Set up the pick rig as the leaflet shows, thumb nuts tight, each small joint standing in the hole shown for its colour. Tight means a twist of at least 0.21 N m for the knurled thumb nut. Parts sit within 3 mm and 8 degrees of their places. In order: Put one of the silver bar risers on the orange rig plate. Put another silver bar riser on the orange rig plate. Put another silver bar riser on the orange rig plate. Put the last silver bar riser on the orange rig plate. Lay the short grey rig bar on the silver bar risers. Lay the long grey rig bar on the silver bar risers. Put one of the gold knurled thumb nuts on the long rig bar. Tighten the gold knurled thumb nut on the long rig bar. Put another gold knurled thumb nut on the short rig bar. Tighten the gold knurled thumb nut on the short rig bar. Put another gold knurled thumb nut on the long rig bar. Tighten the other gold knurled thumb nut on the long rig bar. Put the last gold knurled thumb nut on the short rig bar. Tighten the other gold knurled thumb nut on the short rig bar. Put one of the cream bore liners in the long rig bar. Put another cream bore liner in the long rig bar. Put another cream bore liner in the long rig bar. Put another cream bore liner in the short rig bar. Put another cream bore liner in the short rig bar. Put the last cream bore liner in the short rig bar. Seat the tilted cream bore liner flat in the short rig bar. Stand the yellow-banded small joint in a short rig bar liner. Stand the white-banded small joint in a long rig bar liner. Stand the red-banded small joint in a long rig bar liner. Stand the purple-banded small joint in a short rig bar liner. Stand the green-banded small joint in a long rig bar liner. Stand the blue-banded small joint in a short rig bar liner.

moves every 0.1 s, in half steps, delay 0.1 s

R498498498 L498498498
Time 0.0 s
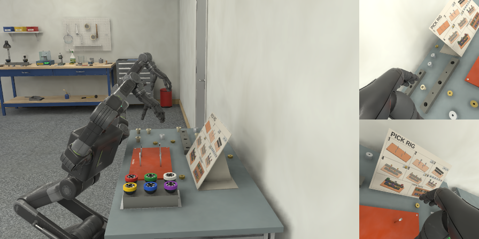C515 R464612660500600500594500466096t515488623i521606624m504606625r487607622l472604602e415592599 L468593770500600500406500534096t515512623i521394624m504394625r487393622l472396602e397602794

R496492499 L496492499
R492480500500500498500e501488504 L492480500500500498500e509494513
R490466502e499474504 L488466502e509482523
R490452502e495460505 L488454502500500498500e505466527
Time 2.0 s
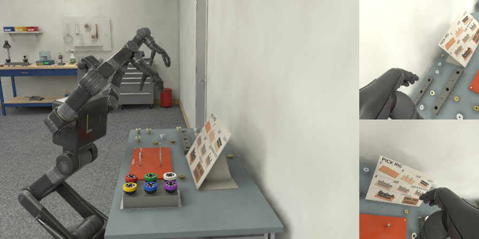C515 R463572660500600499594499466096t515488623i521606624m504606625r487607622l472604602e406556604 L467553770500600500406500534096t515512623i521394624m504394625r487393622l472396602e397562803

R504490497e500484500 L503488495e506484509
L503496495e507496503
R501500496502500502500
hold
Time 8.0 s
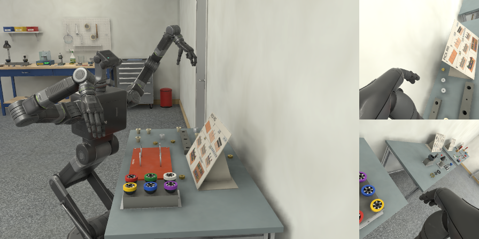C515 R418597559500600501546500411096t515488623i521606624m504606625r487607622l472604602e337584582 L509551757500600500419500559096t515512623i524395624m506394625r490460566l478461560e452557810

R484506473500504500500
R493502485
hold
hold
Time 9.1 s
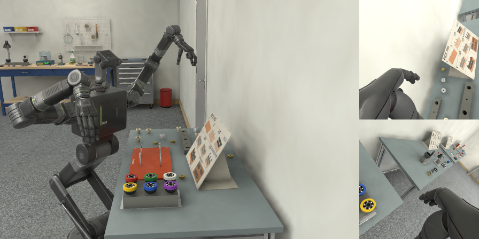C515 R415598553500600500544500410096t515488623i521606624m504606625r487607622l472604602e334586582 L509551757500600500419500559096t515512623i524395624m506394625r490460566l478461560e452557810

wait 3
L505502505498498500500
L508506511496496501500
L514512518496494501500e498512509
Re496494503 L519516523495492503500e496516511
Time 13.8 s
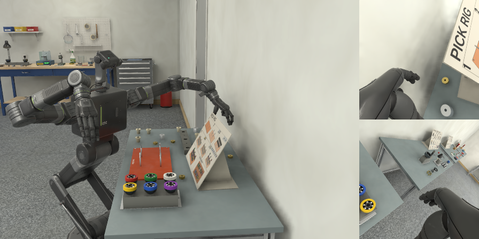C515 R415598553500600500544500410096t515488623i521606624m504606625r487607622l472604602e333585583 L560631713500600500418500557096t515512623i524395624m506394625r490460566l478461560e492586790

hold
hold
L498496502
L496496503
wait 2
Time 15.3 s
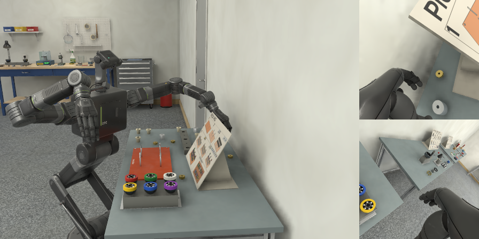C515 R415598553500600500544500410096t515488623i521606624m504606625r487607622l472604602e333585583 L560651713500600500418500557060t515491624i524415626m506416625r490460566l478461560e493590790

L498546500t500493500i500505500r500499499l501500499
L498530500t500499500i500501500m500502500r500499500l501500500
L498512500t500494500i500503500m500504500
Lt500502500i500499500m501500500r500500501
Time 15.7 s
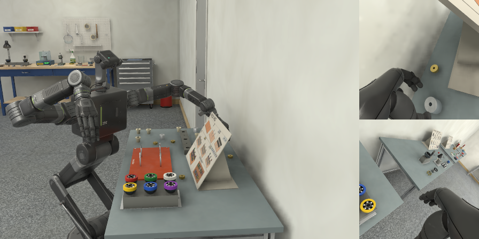C515 R415598553500600500544500410096t515488623i521606624m504606625r487607622l472604602e333585583 L560660713500600500418500557052t515486624i524419626m506419625r490460566l479461560e494595789

hold
Li500499500m500499500
hold
L498502502
L498510502
L496524503
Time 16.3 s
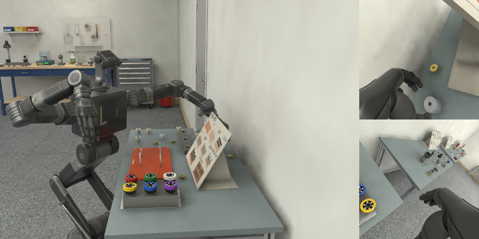C515 R415598553500600500544500410096t515488623i521606624m504606625r487607622l472604602e333585583 L559661713500600500418500557054t515487624i524419626m506419625r490460566l479461560e494595789

L496534503
L498540502
L498540502t500497500i500503500m500503500
L498530500498500500500t500491500i500508500m500508500
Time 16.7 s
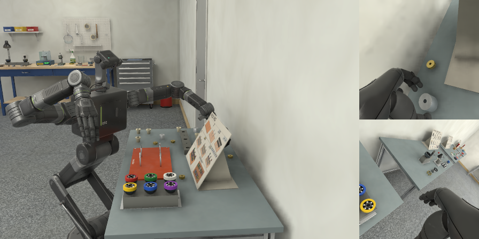C515 R415598553500600500544500410096t515488623i521606624m504606625r487607622l472604602e333585583 L559668714500600500418500557054t515487624i524419626m506419625r490460566l479461560e495597788

L498516500t500488500i500512500m500512500
L498506500t500489500i500513500m500512500
Lt500490500i500506500m500505500
Lt500503500m500505500
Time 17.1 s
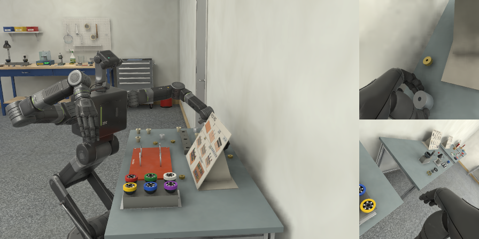C515 R415598553500600500544500410096t515488623i521606624m504606625r487607622l472604602e333585583 L559672714500600499418500557032t515477624i524430626m506430625r490460566l479461560e495598788

Lt500496499i499504499m500502499r500500499
Lt501488497i499509498m500507498r500500497l500500498
Lt502477493i499511496m500508496l500500497
L500496502t502477493i499511497m500509496r500500497l501500497
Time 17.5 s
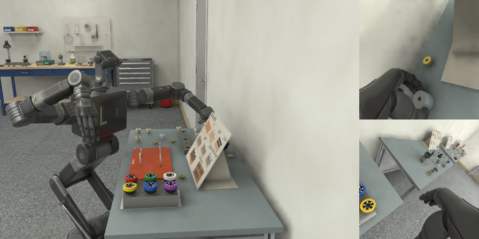C515 R415598553500600500544500410096t515488623i521606624m504606625r487607622l472604602e333585583 L559672714500600499418500557029t515476624i524433626m506433625r490460565l479461559e495598788

L500486500502500500500t503476493i498513497m499510496r500500497l501500497e500488498
Re504506497 L498474500t502478494r500500497
L498450498i498514496r500500497l500500498
L496432503r500500497l500500498
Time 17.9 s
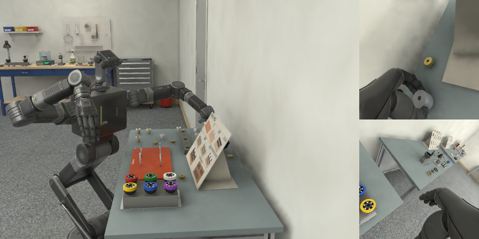C515 R415598553500600500544500410096t515488623i521606624m504606625r487607622l472604602e334586582 L559669714500600500418499557027t515475624i524432626m506434625r491460561l479461555e494596788

L490406502
L476398505t503477493r500499497l500499498
L454398507e476480531
L433410513e471486538
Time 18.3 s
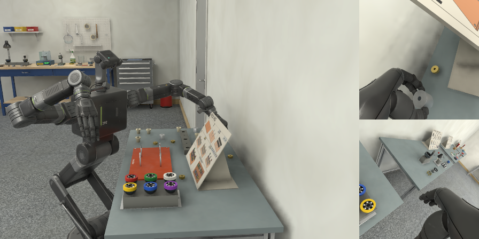C515 R415598553500600500544500410096t515488623i521606624m504606625r487607622l472604602e334586582 L556651714500600500418500557027t515475624i524433626m505434625r491460558l479460553e491593794

L413430515r499499499l500499499e465498548
L398452518
L392474519
L385488519r500498499l500499499
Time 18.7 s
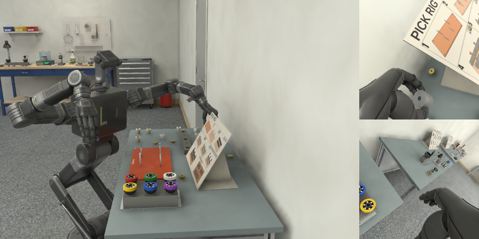C515 R415598553500600500544500410096t515488623i521606624m504606625r487607622l472604602e334586582 L541638717501600500418500557027t515475624i524433626m505434625r490459557l479459552e485593802

L385498507
L387502494
L389506473
L395508454
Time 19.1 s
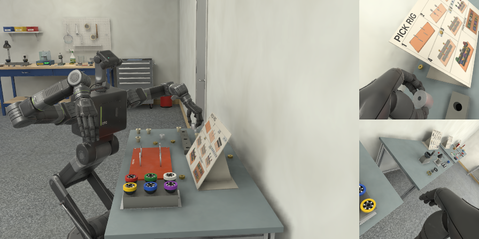C515 R415598553500600500544500410096t515488623i521606624m504606625r487607622l472604602e334586582 L515637718501600500418501557027t515475624i524433626m505434625r490457556l478458551e479599809

L406510435e542450447
L417512423e556432422
L428512412
L434514405
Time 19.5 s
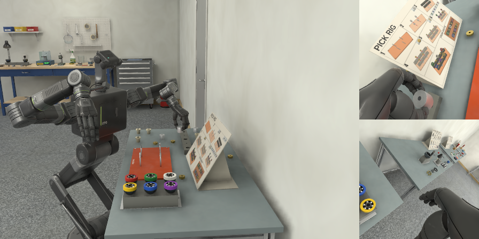C515 R415598553500600500544500410096t515488623i521606624m504606625r487607622l472604602e334586582 L498639706501600500418500557027t515475624i524433626m505434625r490457556l478458551e486590800

L444514401
L451514398e542448351
L457512394e527458348
L459512394e516472354
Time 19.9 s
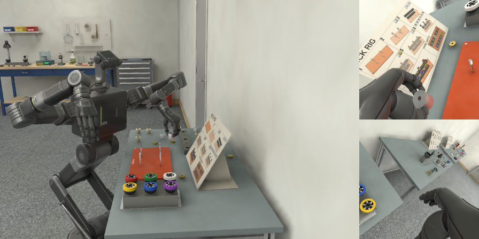C515 R415598553500600500544500410096t515488623i521606624m504606625r487607622l472604602e334586582 L486643686500600501418500557027t515475624i524433626m505434625r490457556l478458551e498578771

L461514398e505490362
L464512399e495496371
L468510412e488502390
L474506430e488504417
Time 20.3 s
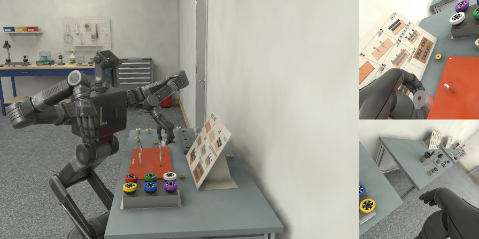C515 R415598553500600500544500410096t515488623i521606624m504606625r487607622l472604602e334586582 L478646664500600501418499557027t515475624i524433626m505434625r490457556l478458551e499574742

L482504453t504477493i497514496m501509497e489502445
L490502471
L496500489
hold
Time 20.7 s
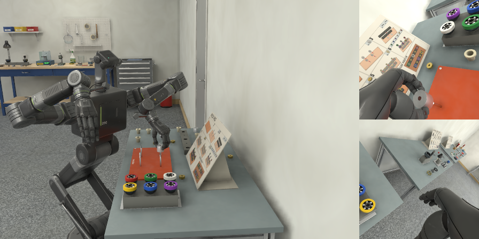C515 R415598553500600500544500410096t515488623i521606624m504606625r487607622l472604602e334586582 L474648652500600501418499557027t516475624i524433626m507434625r490457556l478458551e497575728

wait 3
L501498504
hold
hold
Lt501477493m499508497
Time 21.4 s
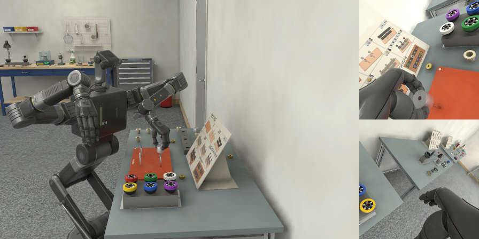C515 R415598553500600500544500410096t515488623i521606624m504606625r487607622l472604602e334586582 L474648652500600500418500557027t516475624i524433626m507434625r490457556l478458551e497575728

hold
hold
L501500504
L499504506
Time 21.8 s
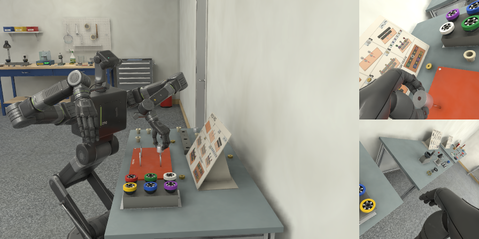C515 R415598553500600500544500410096t515488623i521606624m504606625r487607622l472604602e334586582 L474648652500600500418500557027t515475624i523433626m506434625r490457556l478458551e497575728

L500508508
L499508506
L499506504
L498506502
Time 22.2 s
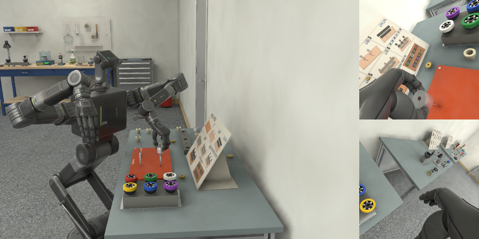C515 R415598553500600500544500410096t515488623i521606624m504606625r487607622l472604602e334586582 L474650652500600500418500557027t515475624i523433626m506434625r490457556l478458551e497576728

L500506502
L500506502
L500504502
hold
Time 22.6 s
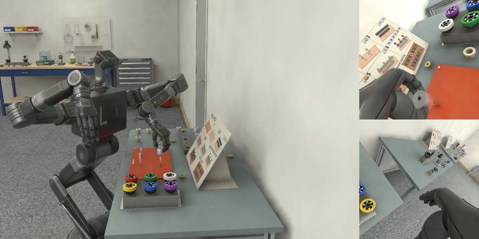C515 R415598553500600500544500410096t515488623i521606624m504606625r487607622l472604602e334586582 L474651652500600500418500557027t515475624i523433626m506434625r490457556l478458551e498577728

hold
hold
L498506502
L498518502
L499536504
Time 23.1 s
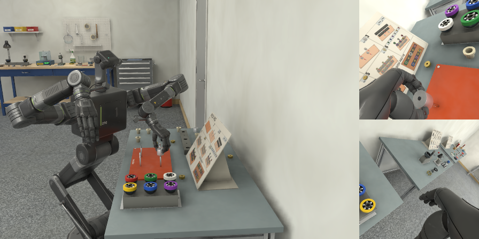C515 R415598553500600500544500410096t515488623i521606624m504606625r487607622l472604602e334586582 L474653652500600501418500557027t515475624i523433626m506434625r490457556l478458551e498578727

L500550502e503526483
L499558504
L500556502
L500542502
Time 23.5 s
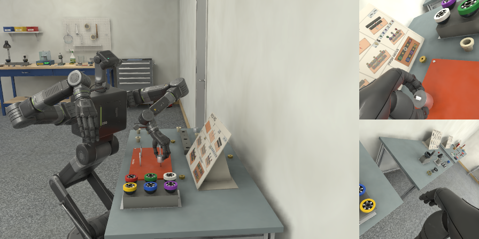C515 R415598553500600500544500410096t515488623i521606624m504606625r487607622l472604602e334586582 L474663652500600501418500557027t515475624i523433626m506434625r490457556l478458551e498583725

L498528502t501483495i499511497m500506498
L498512502t500494499i500504499m500502499
L498506502t500501500i500499500m500499500
Lt500501500i499498500m500499500
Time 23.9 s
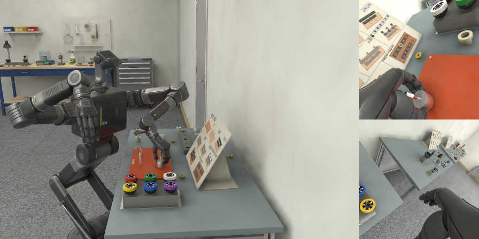C515 R415598553500600500544500410096t515488623i521606624m504606625r487607622l472604602e334586582 L474669652500600500418500557029t514477624i524432626m506433625r490457556l478458551e499588723

Lt500501500i499498500m500498500
Lt500502500i500498500m500498500
Lt501505500i500494500m500493500r500501501l500501501
Lt501508500i500491500m500490500r500501502
Lt500506500i500493500r500502506l501502505
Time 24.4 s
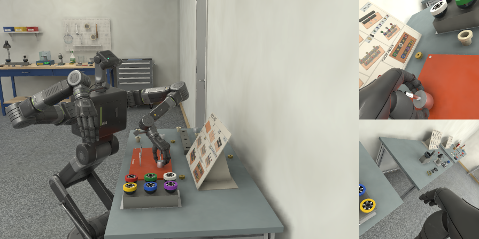C515 R415598553500600500544500410096t515488623i521606624m504606625r487607622l472604602e334586582 L474669652500600500418500557035t515479624i523428626m506430625r490457556l478459551e499588723

L501498504t500503500r500501504l501501504
L501496504l501502504
L500488502m501500500r500502503l500500504
L498476502498500500500r500502503l500500504
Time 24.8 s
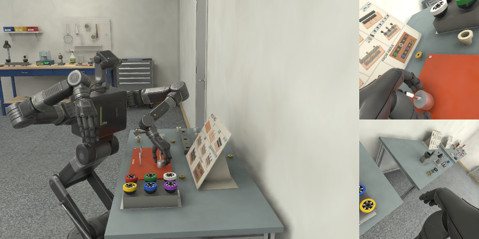C515 R415598553500600500544500410096t515488623i521606624m504606625r487607622l472604602e334586582 L474669652500600500418500557049t515485624i523422626m506422625r490459561l479461556e499588723

L498454502r500501503e496468511
L501434504t500502500i500497499m500497500r500500502e493454516
L503410505500498498500t500503500e491442524
L507402515500496500500i500498500r500499501e491446535
